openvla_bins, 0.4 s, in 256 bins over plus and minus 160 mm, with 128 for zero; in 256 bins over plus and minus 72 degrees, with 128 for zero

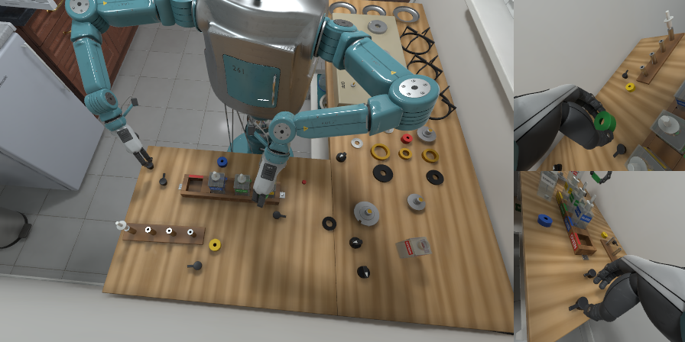R -413 -57 919, 1 43 90, 53 76 -37, 42, tips 15 18 124, 24 75 126, 7 75 125. L 17 62 746, 0 43 90, 31 -86 41, 32, tips 15 -24 124, 24 -71 125, 6 -70 125. Base. Camera 893, 1 -43 -90

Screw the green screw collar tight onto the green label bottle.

120 127 133 128 126 126 112 128 128 128 128 128 128 128 128 128 91 84 135 128 131 136 44 128 128 128 128 128 128 128 128 128 128 128 128
